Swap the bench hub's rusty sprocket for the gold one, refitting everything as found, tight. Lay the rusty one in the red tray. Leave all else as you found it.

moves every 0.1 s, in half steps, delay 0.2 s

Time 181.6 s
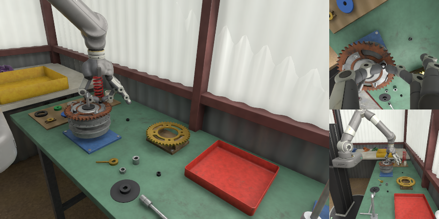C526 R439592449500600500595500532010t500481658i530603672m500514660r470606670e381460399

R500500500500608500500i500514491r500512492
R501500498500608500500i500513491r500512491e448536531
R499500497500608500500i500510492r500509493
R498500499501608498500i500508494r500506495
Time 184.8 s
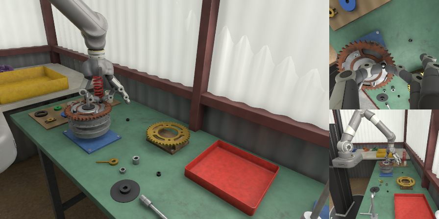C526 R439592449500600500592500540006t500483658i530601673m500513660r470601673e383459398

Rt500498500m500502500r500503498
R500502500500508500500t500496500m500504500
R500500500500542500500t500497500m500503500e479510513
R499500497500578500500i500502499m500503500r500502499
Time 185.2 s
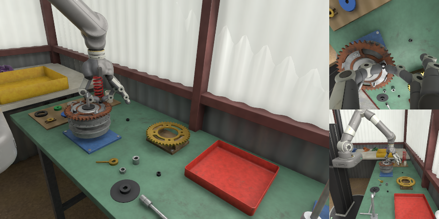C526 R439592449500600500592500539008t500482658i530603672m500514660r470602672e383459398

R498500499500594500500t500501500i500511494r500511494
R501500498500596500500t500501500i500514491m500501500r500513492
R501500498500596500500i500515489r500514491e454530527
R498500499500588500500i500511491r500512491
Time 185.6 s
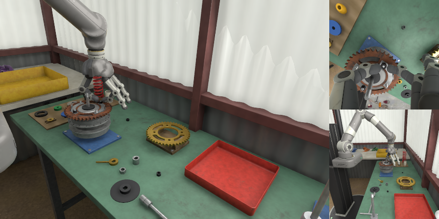C526 R439592449500600500598500481014t500480658i530610669m500517660r470609669e377462402

R500500500500552500500i500508494r500509493
R503500499500516500500i500505496
hold
Rr500501499
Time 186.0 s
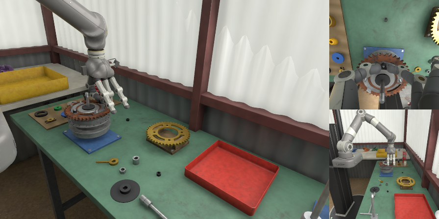C526 R439592449500600500576500435013t500480658i530622659m500517660r470622659e369468407

Rt500504500m500496500
R500500500t500505500m500495500
Rt500505500m500495500
R500500500500498500500t500499499m500495500
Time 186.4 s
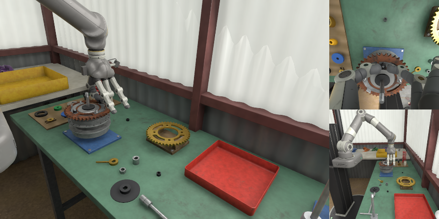C526 R439592449500600500576500435010t500482658i530625657m500515660r470623658e369468407

R500500500500492500500t500501498m500497498
R500502500500458500500t500503498i500496503m500495497r500499501
R500502500500422500500t500505498i500494505r500498502
R502500501500406500500i500493506m500494497r500496503
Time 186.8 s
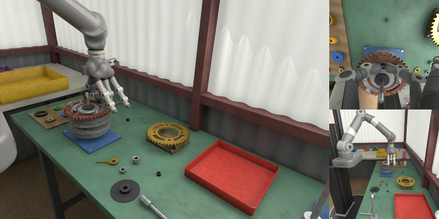C526 R439592449500600500580500441007t500482658i530624657m500512660r470623659e369468406

R502500501500406500500t500505498i500493506r500496504e540478477
R499500502500406500500i500492506m500493496r500496503
R499500502500412500500t500506497i500495504m500492496r500494505
R500500500500446500500i500496503m500491496r500493505
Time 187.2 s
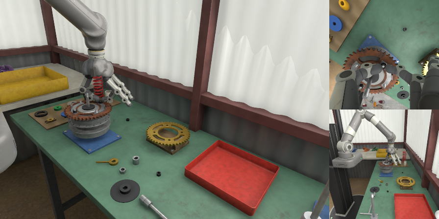C526 R439592449500600500600500507006t500483658i530616664m500513660r470619662e378462401

R500500500500482500500i500496502m500490495
hold
Rt500507496i500497502m500489494r500495503
R500498500t500508496i500493504m500488494r500494504
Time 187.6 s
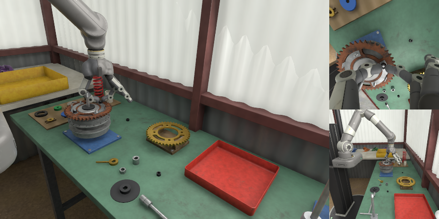C526 R439592449501600500591500541006t500483658i530610669m500513660r470611668e383459398

R500482500t500509495i500492504m500487493r500493504
R504462502i500494503m500486492r500494503
R515442506500494500500t500510495i500494503r500495503
R530436510500484500500i500495503r500494503e508486480
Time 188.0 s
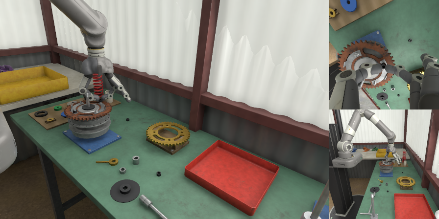C526 R439589449501600500592500540006t500483658i530602673m500513660r470605672e382459397

R556468521501470498500i500495503r500494503e523504512
R578508532502458496500e542524541
R587536536503454497500i500497501m500485491r500496502e554534552
R584548532504454495500e559538550
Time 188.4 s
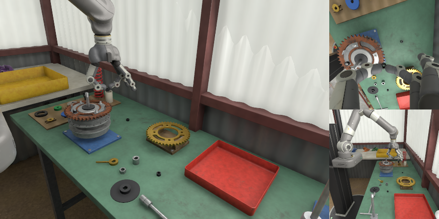C526 R448580453502600501583498555006t500483659i530597676m500513660r470598675e385457394

R575560529506454496500
R567572525506452496500
R556582521506454496500
R543588516508456497500
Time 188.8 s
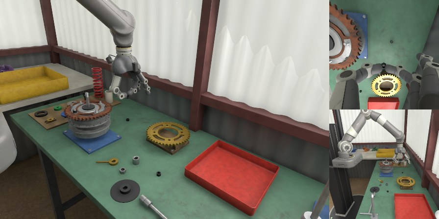C526 R466591460503600504558495581006t500483659i530594676m500513660r470595676e398465406

R530594512508458497500
R519596506505462498500
R507582503505474498500
R500564500504488500500e525530517
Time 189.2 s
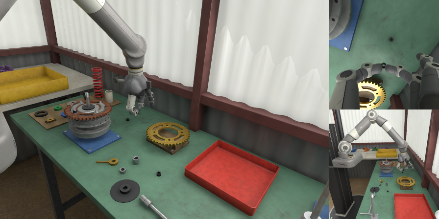C526 R475611463502600509528491595006t500483659i530594676m500513660r470595676e413475412

R498544499503496499500e511522515
R498528499
R499512497
R498502499500500500500
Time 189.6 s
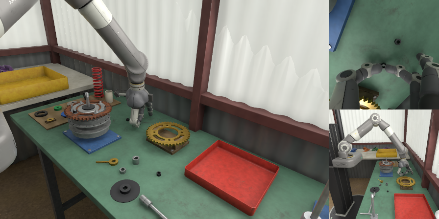C526 R476624464502599510519489598006t500483659i530594676m500513660r470595677e420482416

hold
hold
Rt500507496m500489494
Rt500503498m500496498
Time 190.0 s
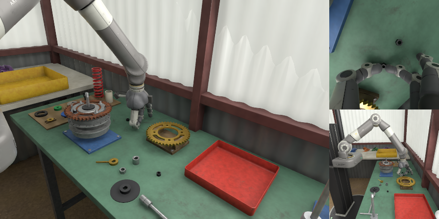C526 R476625464502599510519489598006t500483659i530594676m500513660r470595677e421483417

Rt500499500m500501500
Rt500498500m500502500
Rt500496500m500504500
Rt500495500i500509496m500506500r500509496
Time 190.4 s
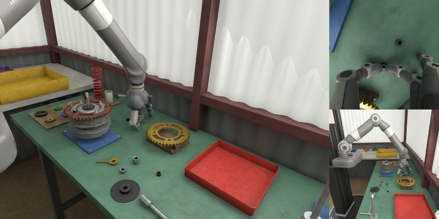C526 R475625464502599510519489598006t500483659i530594676m500513660r470595677e421483417

Ri500517491r500517491
Ri500517490r500517490
R502496501t500499499i500516489r500514491
R502476501i500514489r500511491
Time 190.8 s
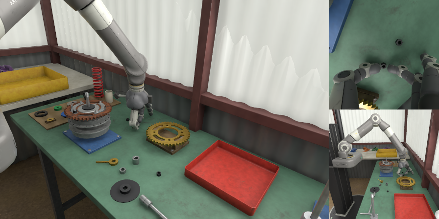C526 R475625464502599510519489598016t500479659i530606671m500519660r470607671e421483417

R500450500i500511492r500511491
R499422497i500507495r500508493
R501406498497500501500i500503497
R496398498i500501499r500503498
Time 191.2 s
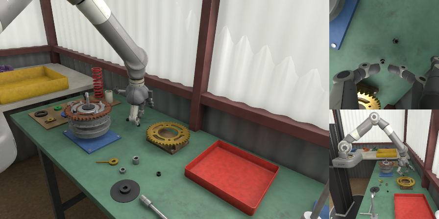C526 R475617464502599511519489598017t500478658i530623659m500519660r470621660e419480415

R491398496496500500500i500501499
R476402486496500500500i500504496
R459410474495500502500e453450452
R442426461e448452446
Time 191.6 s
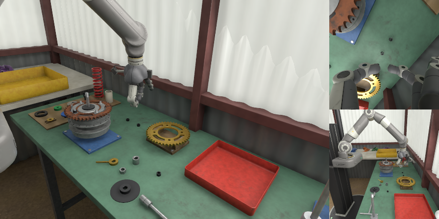C526 R474595463502600509519491598018t500478658i530622659m500519660r470625657e412469407

R430444454496500500500i500503498
R420460448495500502500
R414470445495498502500
R414476445
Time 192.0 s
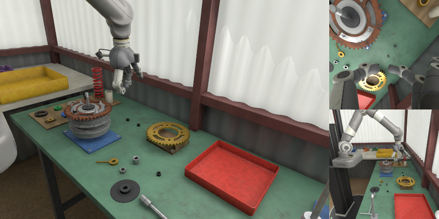C526 R463581455502600507519492598018t500478658i530622659m500519660r470625657e401457394

R412478445496500500500
R412478445495500502500
R414480445495500502500
R415492444495500502500
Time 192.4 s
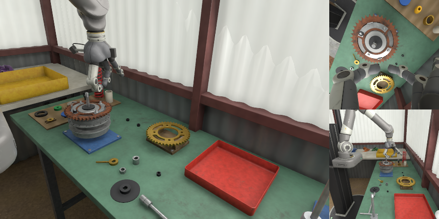C526 R444575443501600506519494598018t500478658i530625657m500519660r470625657e394448376

R420510448493500501500
R443546464
R469578481495500502500
R488578493
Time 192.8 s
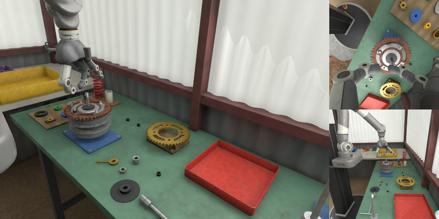C526 R424575430501600502518497598018t500478658i530625657m500519660r470625657e392444358

R496560498
R499542497e491510544
R501528498
R500514500
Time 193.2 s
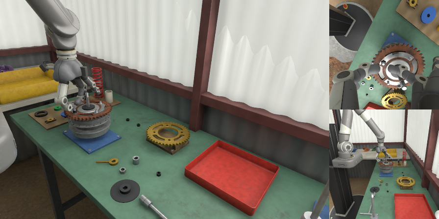C526 R421590428500600500519500598018t500478658i530625657m500519660r470625657e390446370

hold
R500498500
hold
hold
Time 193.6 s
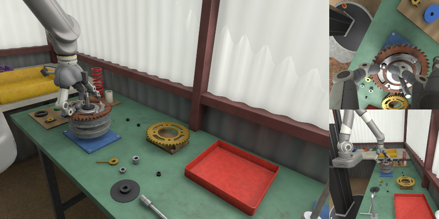C526 R421593428500600500519500598018t500478658i530625657m500519660r470625657e389447374

hold
Rt500505500m500495500
hold
Rm500495500
Rt500504500m500495499
Rm500495500
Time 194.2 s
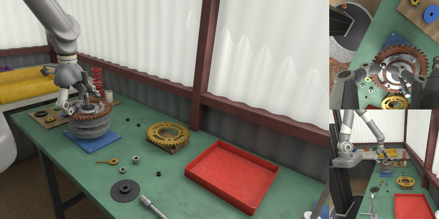C526 R421593428500600500519500598012t500481658i530625657m500516660r470625657e389447374

Rt500498500m500495500
Rt500502498i500498502m500495497r500498502
Rt500505496i500493506m500491494r500494505
R498502499500492500500t500509495i500493506m500487492r500493506
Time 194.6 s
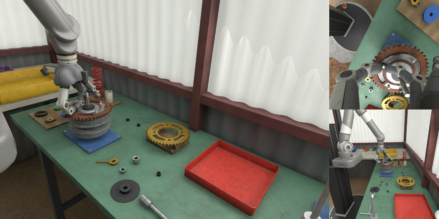C526 R421593428500600500519500598006t500483658i530625657m500513661r470625657e389447374

R498500499500460500500i500492506m500487492r500493506
R498500499500424500500t500510495i500492506m500486492r500492506
R498500499500408500500i500492506r500492506
R498500499500406500500i500492505r500492506
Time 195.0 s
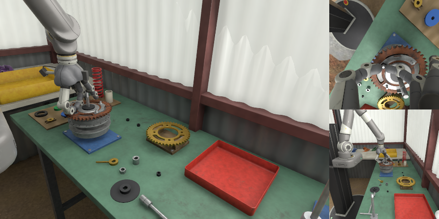C526 R421593428500600500505500600006t500483658i530618663m500512660r470618662e390447374

R498500499500408500500t500509495i500492505r500492505
R498500499500408500500i500492505r500494504
R498500499500406500500i500492505r500497502
R498500499500408500500i500492504r500497502
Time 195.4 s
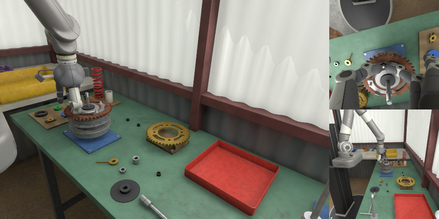C526 R421593428500600500439500579006t500483658i530608670m500513660r470609670e393447372

R498500499500408500500r500498501
R498500499500406500500i500496502r500499500
R499500497500408500500i500496502
R501500498500414500500r500498501e500500500
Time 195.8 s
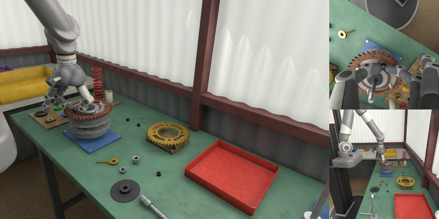C526 R421593428500600500402500519006t500483658i530598675m500512660r470604672e395447371

R500500500500446500500r500496502
hold
hold
Rr500497501
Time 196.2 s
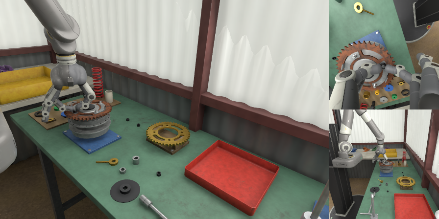C526 R421592428500600500408500461006t500483658i530595676m500512660r470603673e395447371

Rt500507496m500489494
Rt500502499m500496498r500501500
R500500500500502500500t500499500m500501500
R500500500500508500500t500498500m500502500
R500500500500520500500t500496500m500504500
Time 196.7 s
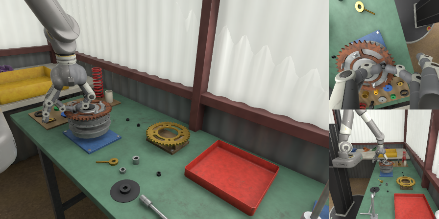C526 R421592428500600500408500460006t500483658i530595677m500512660r470600674e395447371

R500500500500552500500t500498500i500507497m500504500r500505497
R499500502500584500500i500517491r500512492
R499500502500596500500i500523486r500513491
R500500500500598500500t500501500i500519487r500514490
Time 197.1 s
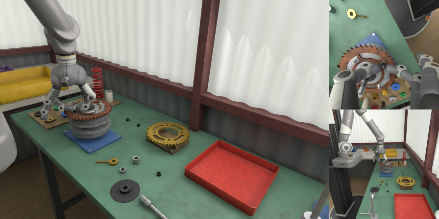C526 R421592428500600500401500489013t500480658i530598675m500516660r470603673e395447371

R502500501500600500500r500513490
R502500501500602500500i500508493r500510492
R502500501500602500500r500506495
R500500500500602500500e486502507
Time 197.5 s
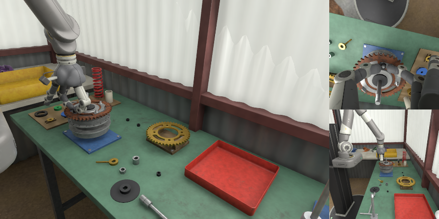C526 R421593428500600500415500553013t500481658i530619662m500517660r470618662e394447372

R500500500500602500500
R500500500500602500500i500501499
R502500501500586500500
R502500501500544500500
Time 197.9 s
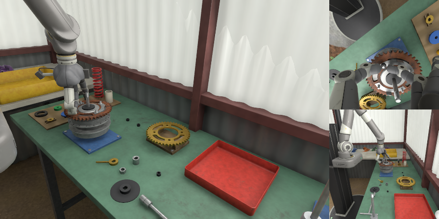C526 R421593428500600500488500599012t500481658i530624657m500517660r470624657e391447373

R500500500500512500500
hold
hold
Rt500505500m500495500
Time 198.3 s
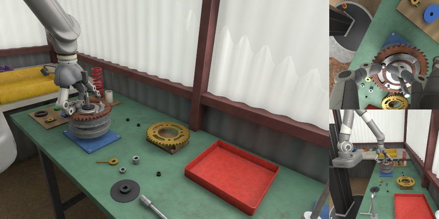C526 R421593428500600500519500598012t500481658i530624657m500517660r470624657e390447374

R500500500500498500500
R500500500500492500500t500505500m500495500
R500500500500478500500t500500499m500499499
R500500500500446500500t500503497i500498502m500494496r500498502
R500500500500414500500i500494505m500495497r500494505
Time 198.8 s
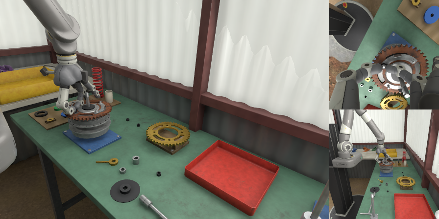C526 R421592428500600500516500599007t500483659i530624657m500513661r470624657e390447374

R500500500500398500500i500493506m500494498
R500500500500398500500t500504498i500492506m500494497r500495504
R500500500500400500500t500505498i500492506m500493497r500493505e503500497
R500500500500400500500t500506497i500492505m500492496r500493505
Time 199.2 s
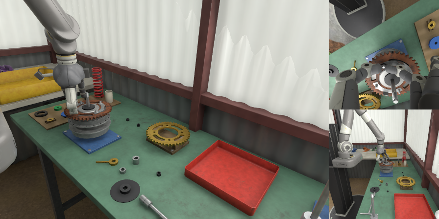C526 R421593428500600500459500591007t500483658i530620661m500513660r470620661e392447372

R498500499500402500500i500493505r500492505
R500500500500402500500t500507496i500494504m500491495r500492505
R500500500500402500500i500494504m500490495r500493505
R500500500500402500500t500508496i500494503m500489494r500494504
